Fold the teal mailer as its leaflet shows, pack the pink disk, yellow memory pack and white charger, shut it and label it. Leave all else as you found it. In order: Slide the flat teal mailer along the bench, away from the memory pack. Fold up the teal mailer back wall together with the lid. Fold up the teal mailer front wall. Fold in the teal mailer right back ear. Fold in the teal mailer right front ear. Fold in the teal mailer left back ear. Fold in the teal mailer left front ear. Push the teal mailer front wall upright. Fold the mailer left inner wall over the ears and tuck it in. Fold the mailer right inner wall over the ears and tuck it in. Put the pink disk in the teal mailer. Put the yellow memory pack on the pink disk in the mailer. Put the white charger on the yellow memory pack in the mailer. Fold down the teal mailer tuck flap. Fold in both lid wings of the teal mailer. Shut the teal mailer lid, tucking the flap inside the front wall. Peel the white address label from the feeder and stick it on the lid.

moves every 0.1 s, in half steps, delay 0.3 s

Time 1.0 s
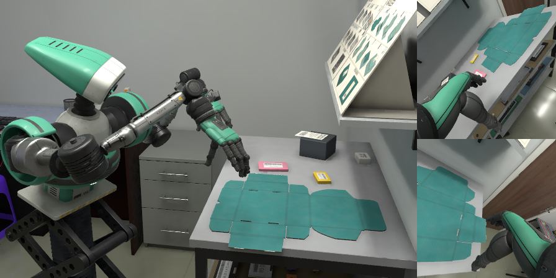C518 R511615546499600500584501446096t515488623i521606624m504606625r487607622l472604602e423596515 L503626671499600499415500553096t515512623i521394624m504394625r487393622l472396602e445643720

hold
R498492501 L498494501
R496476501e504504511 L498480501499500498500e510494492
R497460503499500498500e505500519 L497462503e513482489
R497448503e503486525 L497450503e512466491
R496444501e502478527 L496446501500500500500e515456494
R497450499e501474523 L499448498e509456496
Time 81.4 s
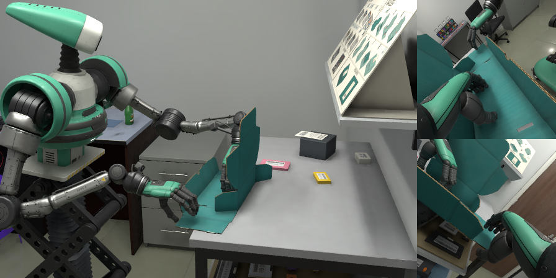C518 R481655556549587491585450484052t515513624i521580626m504581625r487581621l473583610e357645542 L517655609496600501533500594060t515491624i521415625m504416625r488414621l472412609e464621677

R507500497500498500500 L501520508505496502500t501502500m500504501
R513500495500496500500 L501518508505494502500
R518500491500494500500 L498518507505492502500
R518500491500494500500 L498518505504492500500m500503501
R518500491500492500500 L498518507504492500500
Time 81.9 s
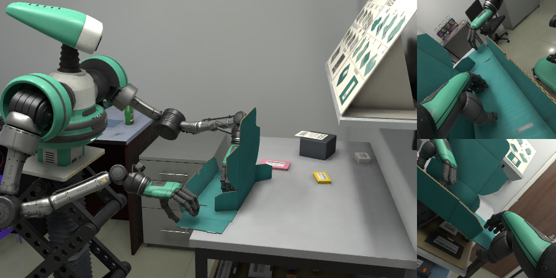C518 R482655556549586491585450485052t515513624i521580626m504581625r487581621l473583610e358644540 L516655609496600501532500595061t515492624i521415625m504416625r488414621l472412609e464622678

R518500491500492500500t499501500 L498518507505490502500
R518500491500494500500t499503500 L498518505505490502500m500502501
R518500491500494500500 L498518505505492502500t502499500m500501501
R516496492500492500500t499505500 L498518505505492502500
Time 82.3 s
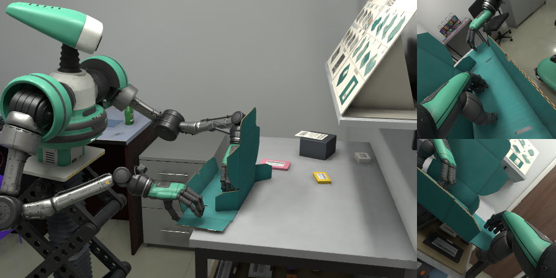C518 R486655554550587494586450490055t516511624i521580626m504581625r487581622l473583610e361642536 L516655609496600501527500596063t514493624i521415625m504416625r488414621l472412609e462623679

R512490493500494500500 L497518503
R500478496t499505500 L497518503503496503500t501498500m500500502
R489462500500498500500t498505500
R488466503t498506500 L497518503505498502500m500499502
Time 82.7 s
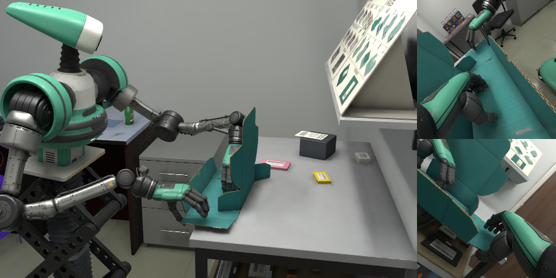C518 R489654552550586496586450494054t516511624i521580626m504581625r487581621l473583610e364640531 L516656609496600501522500598063t515493624i521415625m503416625r488414621l472412609e462624680

R494482502 L497518503m501499502
Rt501507500 Lm501498502
Rt501501500
Rt501497500 Lm501497502
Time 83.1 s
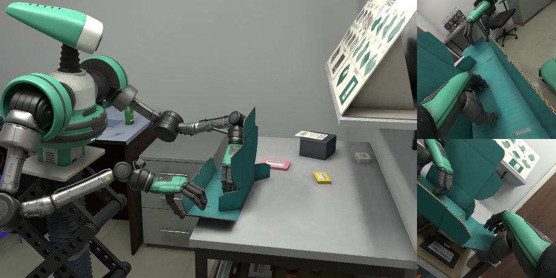C518 R486648553551586497586449495051t514514624i521580626m504581625r487581621l473583610e363639529 L516655609496600501521500598061t516492624i521415625m503417625r488414621l472412609e461625681

Lt499500500
Lm501496502
R502502499
hold
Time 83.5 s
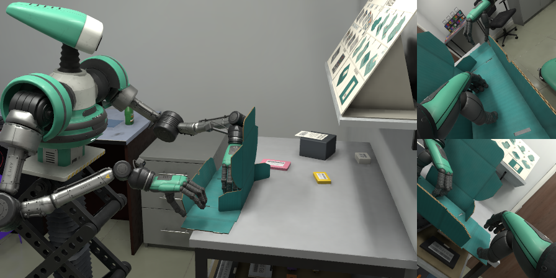C518 R487648553550586497586450495051t515514624i521580626m504581625r487581621l473583610e363639529 L516655609496600501520500598061t516492624i521415625m504416625r488414621l472412609e461625681

Lm501496502
Lm501495502
Lt499501500
R498500501499496503500
R483492507495478510500e496450441 Lt498501500m501494502
R468482512493458516500e497404400
R461478515492448518500
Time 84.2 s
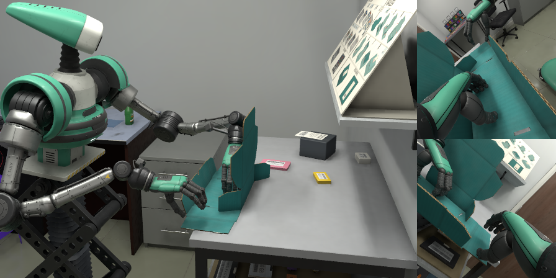C518 R486648553550587497587450496052t515514624i521580626m504581625r487581621l473583610e363638528 L516655609496600501520500598061t515491624i521415625m504416625r488414621l472412609e461625681

R460480518491446521500
R461478520491446521500
R460478518491446521500 Lm501494502
R461478515493446520500
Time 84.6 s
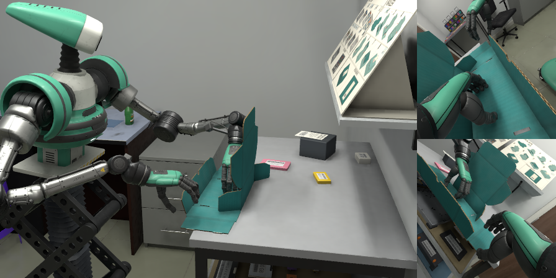C518 R478645556538592506588462529052t515514624i521580626m504581625r487581621l473583610e364615508 L516655609496600501520500598062t514492624i521415625m504415625r488414621l472412609e461625681

R462478517493446520500
R464484518493450520500 Lt500501500m501494502
R469496519494454517500
R482524515496468512500 Lm500494503
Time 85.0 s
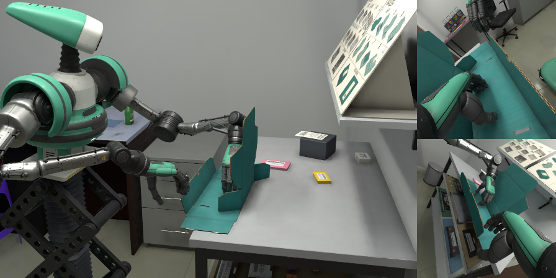C518 R468640560520597511574478564052t515514624i521580626m504581625r487581621l473583610e367599501 L516655609496600501520500598062t514492624i521415625m504415625r488414621l472412609e461625681

R499546509498484507500 Lt500501501
R516548498
R532536489501502502500 Lt501500500m500494502
R547520484500508500500
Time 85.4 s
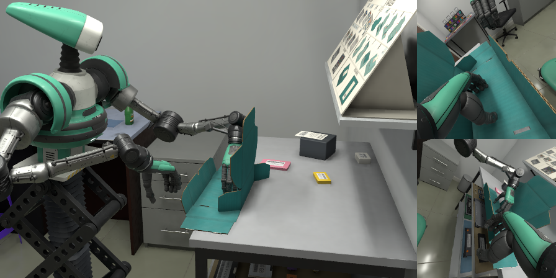C518 R463643563509599511559486580052t515514624i521580626m504581625r487581621l473583610e371603502 L516655609496600501520500598063t514492624i521415625m504415625r488414621l472412609e461625681

R555510482498510501500 Lt501499499
R560510489499514503500
R561506502501516502500l499498500
R558504516500522500500
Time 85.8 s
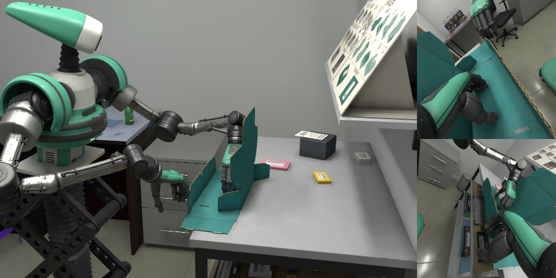C518 R472649561509599511561486578052t515514624i521580626m504581625r488581621l473584609e378612505 L516655609497600501520500598063t515492624i521415625m504414626r488414621l472412609e461625681

R555504530500526500500
R545500544501526502500r498509501l500501500
R535500555499524503500r498512501
R523502564498520501500r498514501 Lm502489502
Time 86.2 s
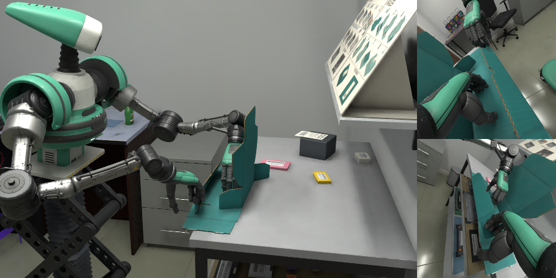C518 R483649563511599510572485567051t515514624i521580626m504580625r488572621l472582609e386618509 L516655609497600500520501598061t515492624i521415625m503416625r488414621l472412609e461625681

R513506570501518502500m499505501r499515501l503501500
R504512569501512504500m499507501r499517501 Lm502486502
R497518563501506504500m499508501r499517501l507500500 Li501495501m502485503
R493522554m500507501r500516500l509499500 Li501494501m502484503
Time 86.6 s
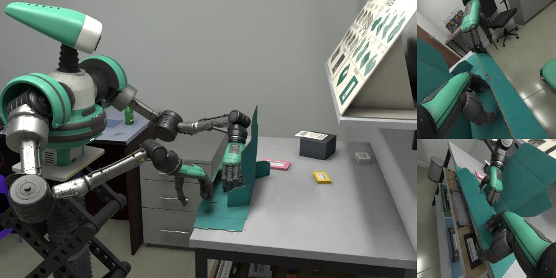C518 R487648574513599507583485553049t515513624i521580626m504575625r487574621l466583609e392623514 L516655609497600500520500598058t515492624i520418625m504419625r488414621l472412609e461625681

R492526544m500505500r500514500l512497500 Li501494500
R495524530r500513499l514495500 Lm501485502
Rm500502500l517495501
Rm500499500r500511499l517495500 Li500501500m500484502
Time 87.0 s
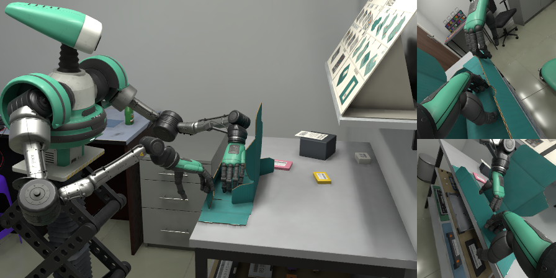C518 R487649582516598506586483548053t515513624i521580626m504582626r487581622l461586608e394626517 L516655610497600500520500598061t515492624i521415626m505417625r488414621l472412609e461625681

Rm500498500l519494501 Li499503500m500483502
Rr499511499l520493500
Rm500498500r498511499l520492500 Lm500482502
Rm500499500l522491500 Lm500481502
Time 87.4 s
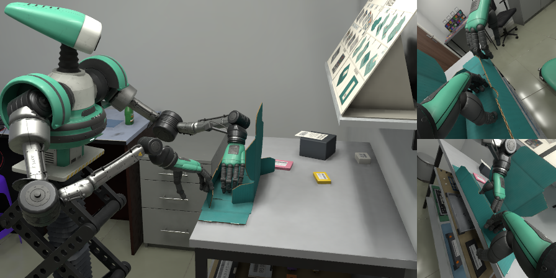C518 R486649583517598506586482548053t515513624i521580626m504582625r488582622l462587608e394627518 L516655609497600501520500598062t515492624i522412625m505417625r488414621l472412609e461625681

R500524515501492513500r497511500l521491499
Rl520490499
Rr495511500l519488499 Lm500490501
R501522508r494511500l519487499 Lm500493501
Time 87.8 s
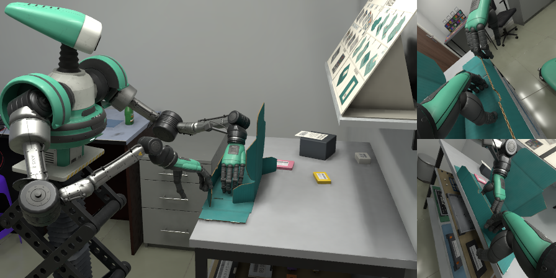C518 R486649584517598506585482549052t515513624i521580626m504581625r492581621l469588608e394627518 L516655610497600501520500598065t515492624i521415625m504409626r488414621l472412609e461625681

Rr493511500l519486499 Lm500496501
Rr492511500l519485499 Lm500498501
R495516504l519484499 Lm500499501
R490510502r491512500l519483499 Lm500501502
R487504501l518482499 Lm500502502
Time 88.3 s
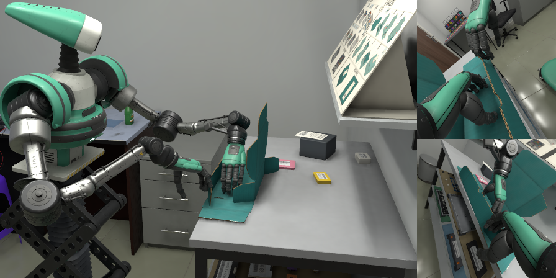C518 R486649584517598506585482550052t515513624i521580626m505581625r492580622l472589608e394627519 L515655610496600500520500598066t515492624i521415625m504406626r488414621l472412609e461625681

R487498499r491511500l518482498 Lm499503502
R484486491r491511499 Lm499505501
R481470484r490511499l517482498 Lm499506501
R479456478r490511499l517482497 Lm500509501
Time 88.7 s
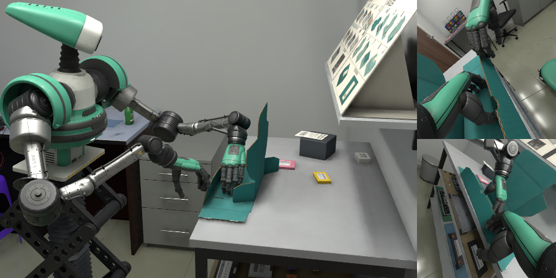C518 R484648584515599506585484551052t515513624i521580626m504581625r489581622l472586609e394626517 L516655609496600500521501598066t515492624i521415625m504407626r488414621l472412609e461625681

R477452481r496503500l510495498 Lm500512501
R486472491r504493500l499508500 Lm500513501
R497490497r506491500l496511501 Lm500514500
Rr506493500l495511500 Lm500514500
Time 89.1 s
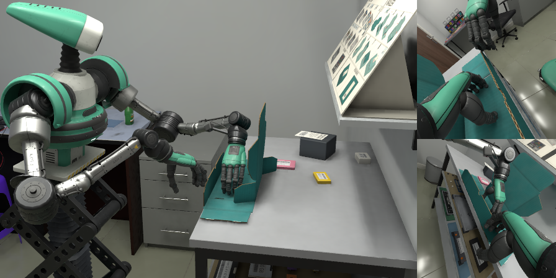C518 R479641581512599507585486551052t515513624i521580626m504581625r480591621l479569609e391622513 L516655609496600500521501598066t516492624i521415625m504406626r488414621l472412609e461625681

Rl495506500 Lm501516500
Lm501515500
Lm501515500
R503502503l499501500
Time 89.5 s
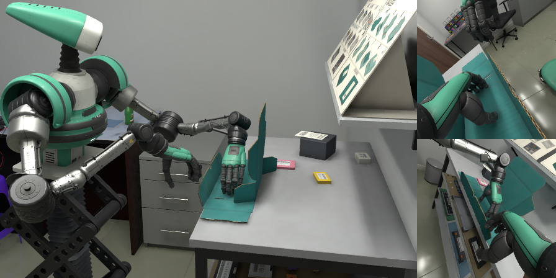C518 R478638580512599507585486551052t515513624i521580626m504581625r486582621l475580609e391621513 L515655609496600500521501598065t515492624i521415625m503409625r488414621l472412609e461625680

Lt499500501
hold
R503500501
Lm500507500
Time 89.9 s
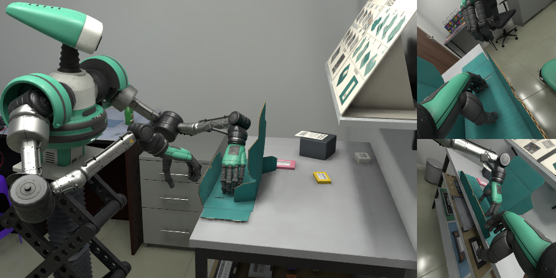C518 R478639580512599507585486551052t515513624i521580626m504581625r487581621l473583609e391621513 L516655609496600500521501598062t515492624i521415625m504416625r488414621l472412609e461625680

Lm500506500
L501514508m500505500
L501504508m500504500
L497484508t499500499m500502500
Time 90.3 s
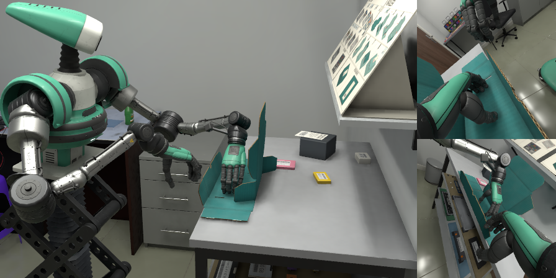C518 R478638580512599507585486551052t515513624i521580626m504581625r487581621l472583609e391621513 L515655609496600501521500598060t515492625i521415625m504418625r488414621l472412609e461625680

L490454506t500500499
L483430505m500495500
L478422504m500494500
L484438502m500494500
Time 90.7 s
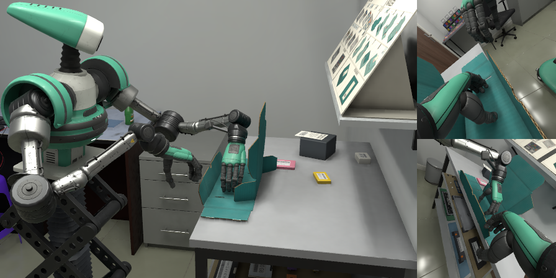C518 R479639581512599507585486551052t515513624i521580626m504581625r487581621l472583609e391621513 L515653610495600503521498598059t514492625i521415625m504421625r488414621l472412609e462624681

L494470500
hold
hold
hold
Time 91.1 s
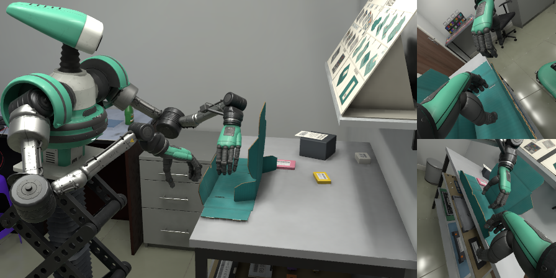C518 R478638581512599507585486551052t515513624i521580626m504581625r487581621l472583609e391621513 L512639611496600503520498598062t515492624i521415625m504415625r488414621l472412609e464621682

L498500501
hold
R499500496 B500501500
R497500493 B501503500
R494500490 B501506500
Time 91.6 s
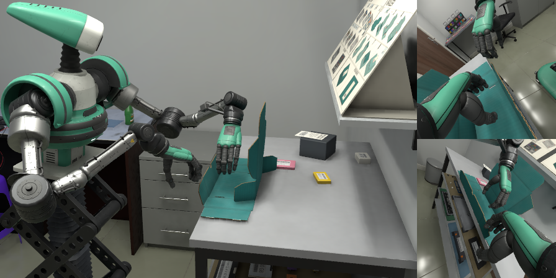C518 R478639581512599507585486551052t515513624i521580626m504581625r487581621l472583609e391621513 L512639611495600503521498598062t515492624i521415625m504415625r488414621l472412609e464621682

R492500486 B501508501
R491500482 B502510501
R489498478500502500500 B502512501
R489500477 B502514501
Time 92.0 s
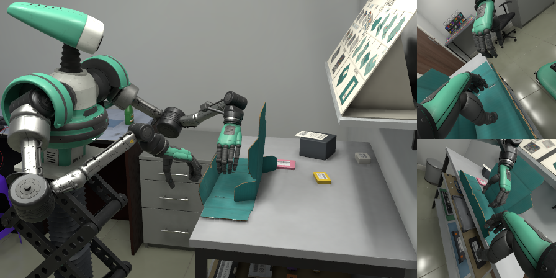C518 R478639580512599507585486551052t515513624i521580626m504581625r487581621l472583609e390620513 L512639612495600503521498598062t515492624i521415625m504415625r488414621l472412609e465621684

R488500475 B503514501
R485500474 B503515500
R486500471 B503515500
R486500471 B502515501
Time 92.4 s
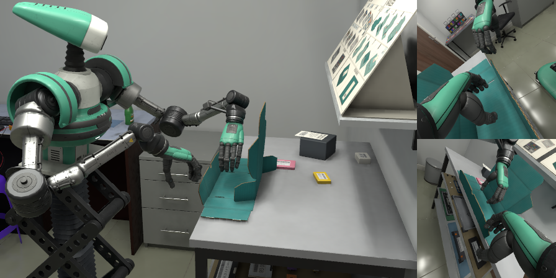C518 R478639581512599507585486550052t515513624i521580626m504581625r487581621l472583609e387617516 L515639618495600503520498598062t515492624i521415625m504415625r488414621l472412609e467621690

R486500471 B502514501
R487500473 B502514501
R489500477 B503513501
R490500480 B502511501
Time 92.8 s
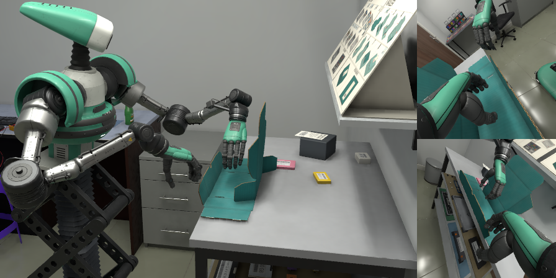C518 R478639580512599507585486551052t515513624i521580626m504581625r487581621l472583609e384611518 L518639624495600503520498598062t515492624i521415625m504415625r488414621l472412609e469621696

R492500484 B502509500
R492500486 B501507500
R494498490 B501504500
hold
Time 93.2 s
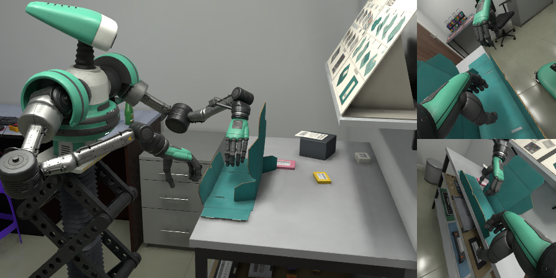C518 R478639581512599507585486551052t515513624i521580626m504581625r487581621l472583609e381606520 L520639629495600503520498598062t515492624i521415625m504415625r488414621l472412609e471621701

R499500498
hold
hold
hold
